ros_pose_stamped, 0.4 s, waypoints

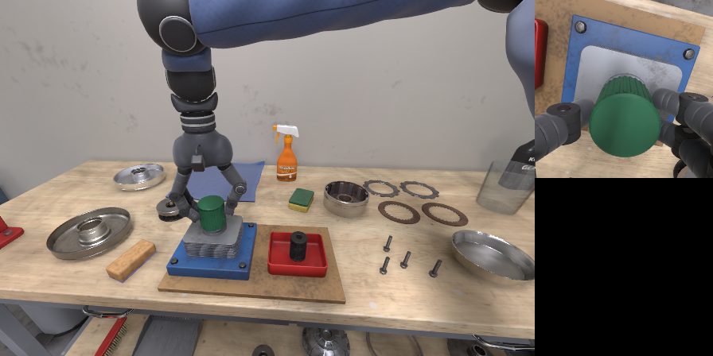R 530 162 145, 0 0 -100, -18 98 0, 50, tips 0 -37 176, 15 35 178, -15 36 178. Camera 146 6 432, 88 7 -47, 8 -100 0
pose: {position: {x: 0.5298, y: 0.1622, z: 0.1455}, orientation: {x: -0.091, y: 0.996, z: -0.002, w: 0.000}}
gripper: {position: 0.0503}
thumb: {thumb_x: 0.0000, thumb_y: -0.0374, thumb_z: 0.1763}
index: {index_x: 0.0152, index_y: 0.0350, index_z: 0.1781}
middle: {middle_x: -0.0152, middle_y: 0.0359, middle_z: 0.1777}

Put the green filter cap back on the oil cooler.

pose: {position: {x: 0.5297, y: 0.1619, z: 0.1443}, orientation: {x: 0.233, y: 0.973, z: -0.004, w: -0.001}}
gripper: {position: 0.0471}
thumb: {thumb_x: 0.0000, thumb_y: -0.0368, thumb_z: 0.1772}
index: {index_x: 0.0152, index_y: 0.0343, index_z: 0.1781}
middle: {middle_x: -0.0152, middle_y: 0.0351, middle_z: 0.1777}
